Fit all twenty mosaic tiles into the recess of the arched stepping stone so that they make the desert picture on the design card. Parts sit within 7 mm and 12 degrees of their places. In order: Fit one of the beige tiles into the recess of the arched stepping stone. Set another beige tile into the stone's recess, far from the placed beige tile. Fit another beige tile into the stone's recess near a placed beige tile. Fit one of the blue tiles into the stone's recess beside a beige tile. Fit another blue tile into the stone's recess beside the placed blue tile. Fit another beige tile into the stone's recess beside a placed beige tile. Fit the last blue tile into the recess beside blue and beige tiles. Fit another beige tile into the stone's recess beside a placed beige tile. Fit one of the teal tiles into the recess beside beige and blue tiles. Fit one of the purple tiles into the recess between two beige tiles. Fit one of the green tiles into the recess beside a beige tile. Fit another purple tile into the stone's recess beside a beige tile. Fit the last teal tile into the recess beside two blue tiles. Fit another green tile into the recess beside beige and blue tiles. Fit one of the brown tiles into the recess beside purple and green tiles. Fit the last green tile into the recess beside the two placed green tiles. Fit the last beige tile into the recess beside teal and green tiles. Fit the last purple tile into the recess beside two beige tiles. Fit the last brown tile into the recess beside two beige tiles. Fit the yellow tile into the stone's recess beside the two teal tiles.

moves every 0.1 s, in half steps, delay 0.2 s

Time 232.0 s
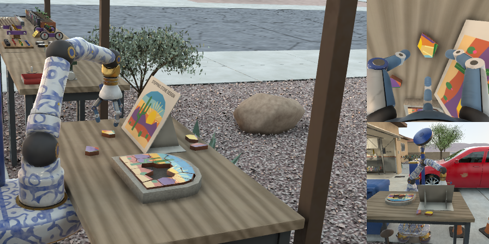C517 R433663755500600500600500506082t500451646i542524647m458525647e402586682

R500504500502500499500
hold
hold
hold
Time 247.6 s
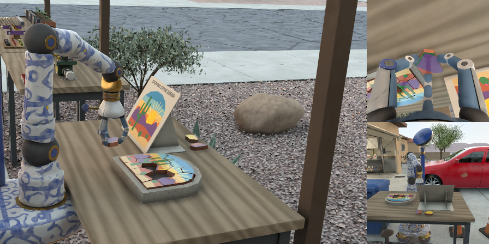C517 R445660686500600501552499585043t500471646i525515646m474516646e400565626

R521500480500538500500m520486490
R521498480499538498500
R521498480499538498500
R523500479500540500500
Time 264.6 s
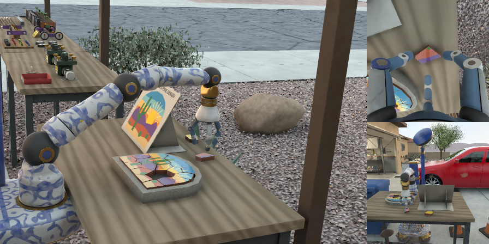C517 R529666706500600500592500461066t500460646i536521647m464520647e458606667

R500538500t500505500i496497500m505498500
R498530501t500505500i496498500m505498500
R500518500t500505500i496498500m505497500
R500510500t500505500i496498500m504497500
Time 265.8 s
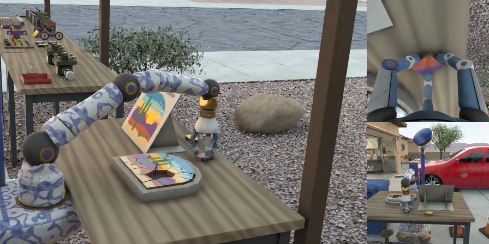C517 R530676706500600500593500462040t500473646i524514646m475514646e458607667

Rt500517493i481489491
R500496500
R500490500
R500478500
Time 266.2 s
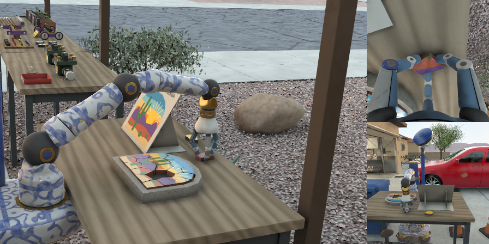C517 R530676706500600500593500462038t500474646i523513645m476514646e458607667

R499464498
R498448492
R496438485
R492446471
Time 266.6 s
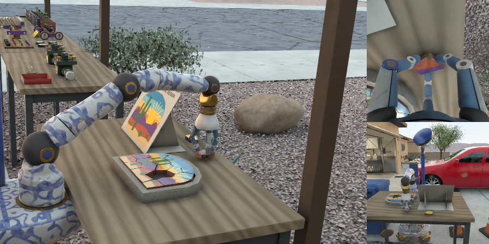C517 R529670706500600500593500462038t500474646i523513645m476514646e458605666

R488460458500498500500
R485478446
R484490440e468450475
R482496434500496500500e468454473
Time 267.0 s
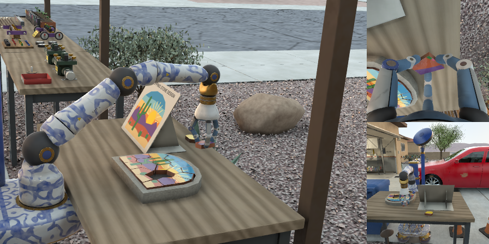C517 R528660699500600501593500463038t500474646i523513645m476514646e454597662

R482498434500492500500e471458470
R484498440501484502500
R484498450501478502500m521485489
R480500458499474502500
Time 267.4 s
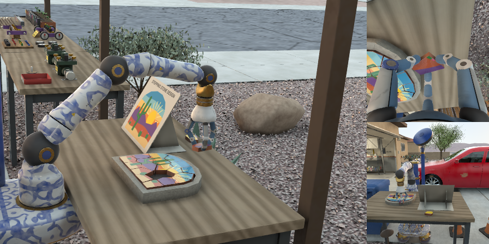C517 R524660685501600501594500467038t500474646i523513645m476514646e448588655

R476500459498470501500
R471498460501464502500
R468498459501462502500
R466498457501462502500
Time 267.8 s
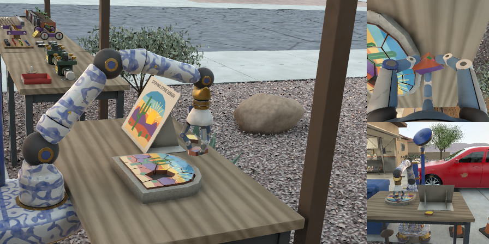C517 R520660676500600501599500487038t500474646i523513645m476514646e443582650

R464498460501462502500
R462498460501462502500
R462500460501462502500
R462500460501462502500
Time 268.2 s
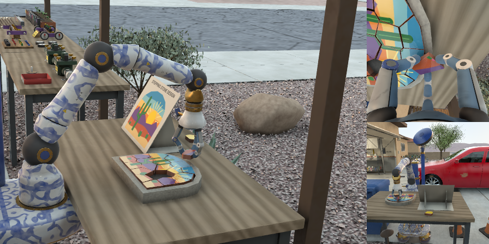C517 R513660668499600501599501515038t500474646i523513645m476514646e437577644

R462498460501462502500
R462498459501462502500
R462498460501462502500
R464498460501462502500
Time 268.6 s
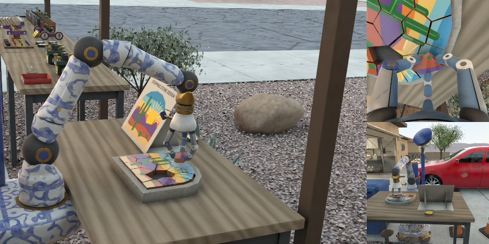C517 R505660659498600502591501542038t500474646i523513645m476514646e430572638

R462498460501462502500
R462500460501462502500
R462500460501462502500
R464500460501462504500i482490492m521484489
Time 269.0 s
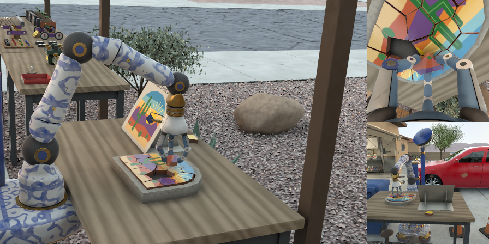C517 R497660651497600502576501565038t500474646i523513645m476514646e423569633

R465498462501464504500
R468502465501466502500
R471504470502472499500
R479508477502478501500
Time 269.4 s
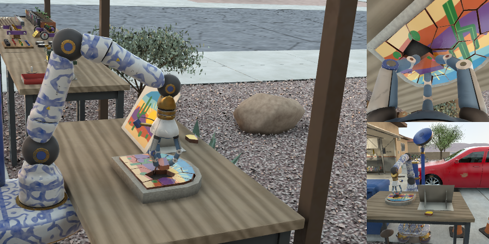C517 R490660643496600502555501583038t500474646i522514645m475513646e417567630

R485510483501484502500
R491508490
R496506495498496501500
Rt499518493i484489493
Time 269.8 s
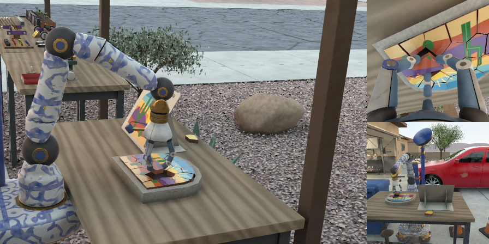C517 R485662638495600502542500591038t500474646i522514645m475513646e414566629

R501502502500500500500
hold
hold
hold
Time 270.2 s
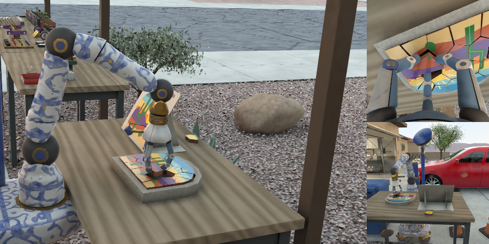C517 R485662638495600501541501591038t500474646i523513646m475513646e415567629

R500502500500496500500
R500504500499494498500
R502508499
R500510500499498498500
R500512500498498501500
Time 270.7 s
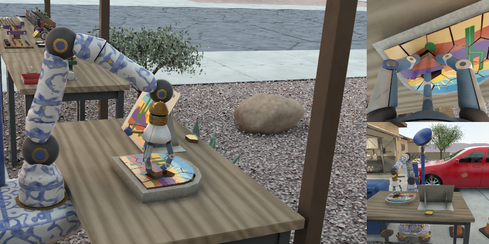C517 R485663638496600501539501592038t500474646i523513646m475513646e415567629

R500512500
R500510500500500500500
hold
R498500499t499518492i484489492m522485488
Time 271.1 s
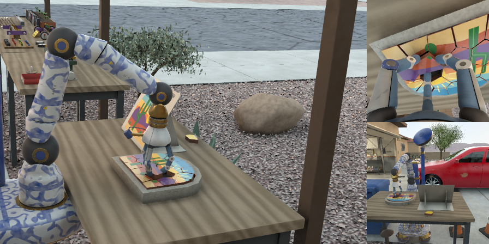C517 R485666638496600500538501592038t500474646i523513646m475513646e416567629

hold
hold
hold
Rt499509497i492495497m512492496
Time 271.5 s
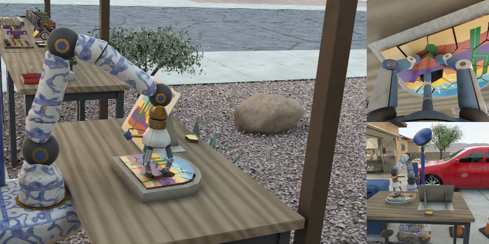C517 R485666638496600501538501592038t500474646i523513646m475513646e416567629

R500498500t500499500i499500500m500500501
Ri501500500m499500500
R500496500t500499500i501501500m499500500
R500494500t500499500i502501500m499501499
R500492500t500498500i502501500m498501499
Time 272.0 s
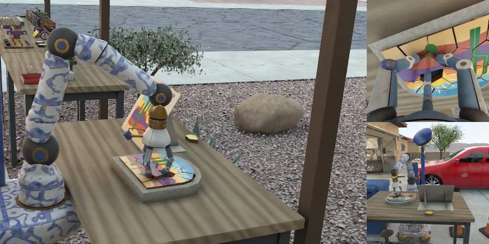C517 R485666638496600501538501592042t500471647i524514646m473515647e416567629

R500480500t500494500i505503500m496502499
R500468500m497502500
R504464505502506499500i504502500
R508468512502512501500
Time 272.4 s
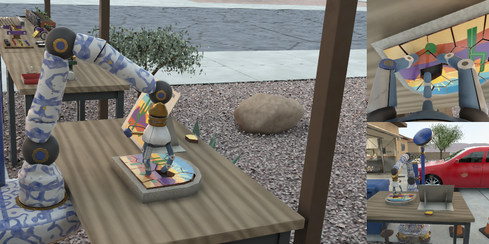C517 R485662638496600501538501592051t500466647i528516646m470516646e414566629

R512478520505518503500m500501500
R515486525507524504500
R519492530507530504500
R522494534507534504500
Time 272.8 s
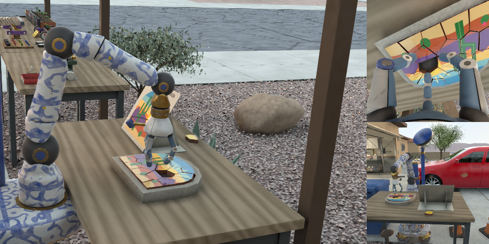C517 R487657642495600505549499587053t500465647i530517646m470517646e415567629

R523498537509536504500
R523500537510538506500
R523500537510538508500
R523500539508538508500
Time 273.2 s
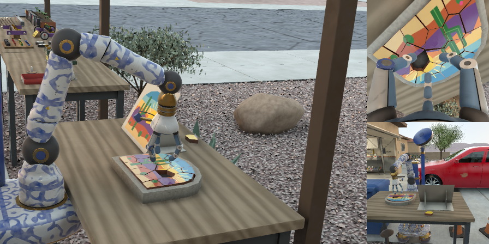C517 R492656649493599512570496571053t500465647i530517646m470517646e420568631

R523500537508536508500
R523500537508536508500
R523500537508536508500
R523500537509538510500
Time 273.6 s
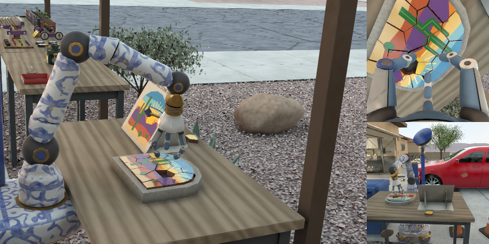C517 R496656658491598520587498549053t500465647i530517646m470517646e426570633

R523500537509536512500
R523500537509536512500
R523500539508536512500
R523500537508536512500
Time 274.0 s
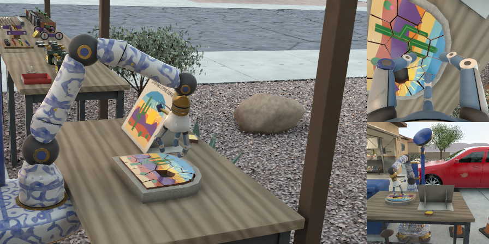C517 R501656666489595528597504525053t500465647i530517646m470517646e431572635

R523502537508534514500
R523500537508534514500
R523500539508536514500
R521500540506536515500
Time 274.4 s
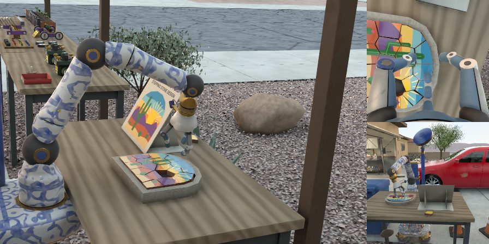C517 R506656674487592536599514500053t500465647i530517646m470517646e437575638

R521500538507534517500
R523500537507534519500
R525500537507534519500
R523500537507532517500
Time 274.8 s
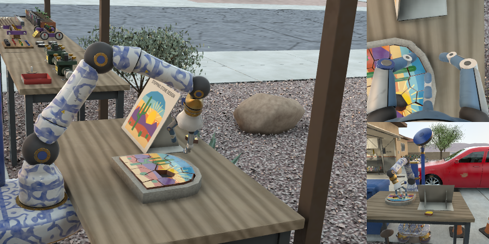C517 R510656683485589544593527476053t500465647i530517646m470517646e442579640

R521502538507532519500
R523502537508532521500
R523500537506532521500
R523500537506532521500
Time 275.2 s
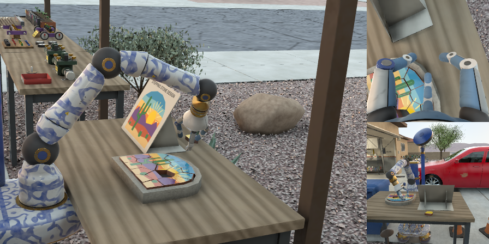C517 R515656691484584551580542457053t500465647i530517646m470517646e448583643

R523500537506532521500
R523502539506532523500
R522502542506530523500
R522502544506528523500
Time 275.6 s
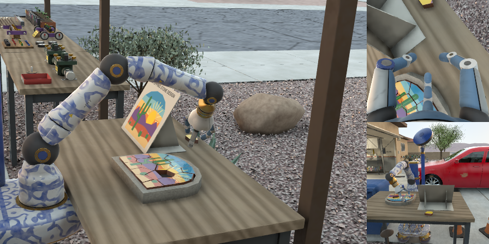C517 R520656699483580558560555442053t500465647i530517646m470517646e453588646

R521504548509528525500
R519506553509528527500
R515508562511526526500
R513512571515522525500
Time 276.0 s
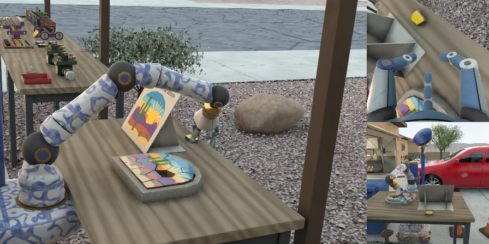C517 R524657710480573565536567435053t500465647i530517646m470517646e459595649

R505518581518516520500
R499522587521510515500
R491522589521504509500
R490524586522502504500
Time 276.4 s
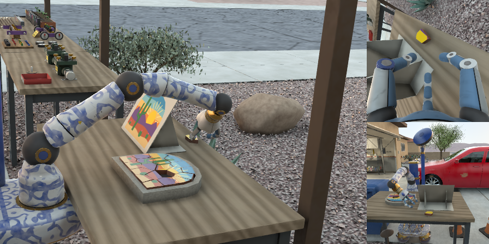C517 R525660726478562575517579440053t500465647i530517646m470517646e464604653

R487520580519502503500
R485518575515500502500
R485514566511500501500
R483512560
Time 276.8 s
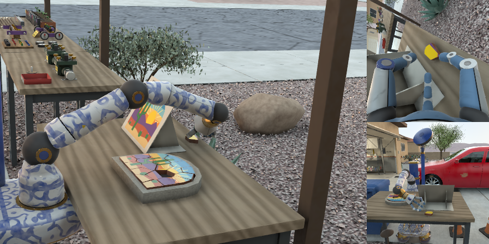C517 R522664744476551583514586451053t500465647i530517646m470517646e466611658

R482508557
R482506557502500499500
R480506557
R482506555
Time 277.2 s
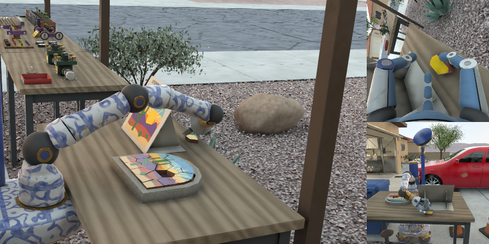C517 R519666756476549584513587453053t500465647i530517646m470517646e466615664

R484506548
R488506539
R490504525
R495500514
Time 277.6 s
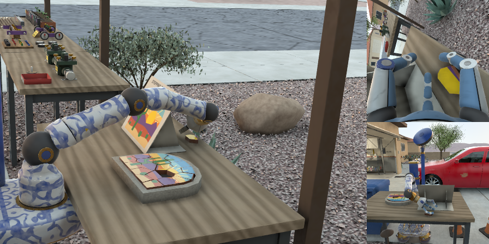C517 R515667766476548584513587453053t500465647i530517646m470517646e464620669

hold
hold
hold
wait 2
R500502500t500505500i496498500m504497500
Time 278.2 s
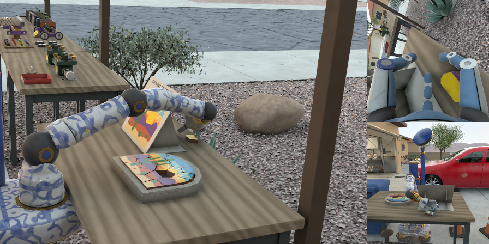C517 R514667768476548584513588454053t500465647i530517646m470517646e464620670

R500506500t500511500i491495500m509495500
R500510500t500512500i490494500m510494500
R499510498t500507500i491495500m509495500
R499512498t500504498i494497498m506497498
R501512498t500502500i499500500m501499500e497504505
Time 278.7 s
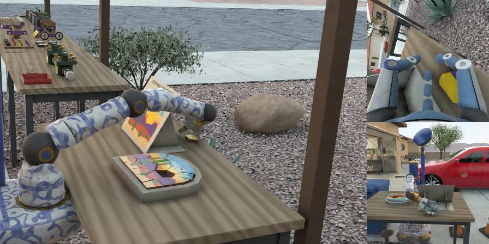C517 R514669768476548584513588454031t500477647i521512646m480512647e464621670

R501514498t500502499i498499499m502499499
R500512500t500508497i491494496m510494496
R502508499t500499501i501500501m499500501
R502504499t500504499i495497498m505497498
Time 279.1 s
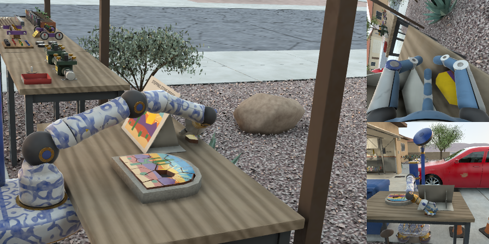C517 R515672768476548584513588454017t500483644i514508644m486508644e464622671

R499502498t500497502i503502502m496502502
R501502496t500502499i497498499m504498499
R503500489t500498501i503502502m497502502
R506500484
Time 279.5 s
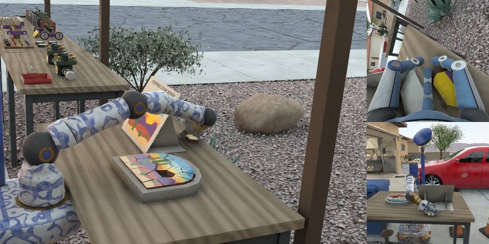C517 R515673767476548584513588454019t500482646i515508645m486508645e464622670

R508498477
R511500472t500499501
R515500465m499501500
R516500460500502500500
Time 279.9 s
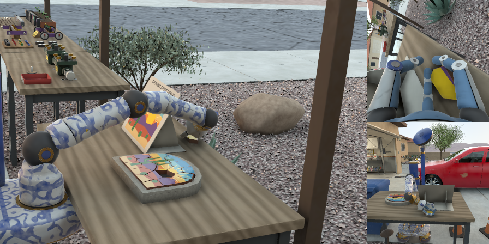C517 R517673763476548584513588454023t500480646i517510646m483509646e465621668

R518500458
R518498458
R518500458
R518500458
